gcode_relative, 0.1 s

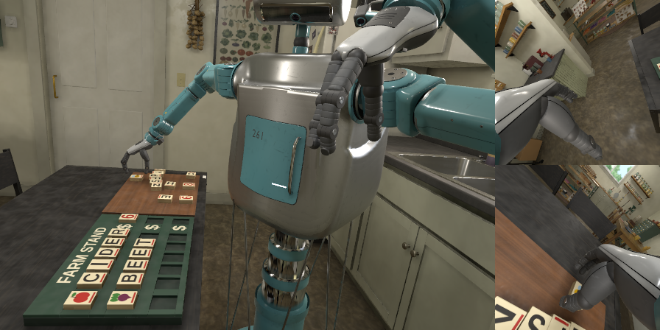R 153 -716 816, 0 1 -100, 81 -59 0, 60, tips 15 9 125, 21 84 125, 4 84 125. L 387 339 1183, 0 0 -100, -100 0 0, 96, tips 15 12 123, 21 -106 124, 4 -106 125. Base. Camera 709 509 1234, -68 -69 -27, -73 68 9

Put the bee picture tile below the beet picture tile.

T1 G91 G1 X-4.0 Y-9.5 Z-4.0 A0.0 B0.0 C0.0 S60.4
